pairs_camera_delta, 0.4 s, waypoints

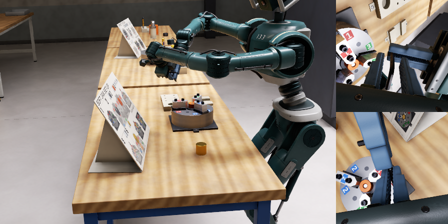R 25 -159 1972, -24 92 -30, -91 -11 41, 6. L 16 -168 1940, 34 37 86, 24 -92 30, 26. Base. Camera 692, -2 -95 -32

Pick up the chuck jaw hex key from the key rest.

R: position x=+0 y=+0 z=+0 grip=-6 | L: position x=+3 y=+3 z=+7 rotation rx=+0.0 ry=+0.0 rz=+0.1 | base forward=+0 left=+0 turn_left=+0.0
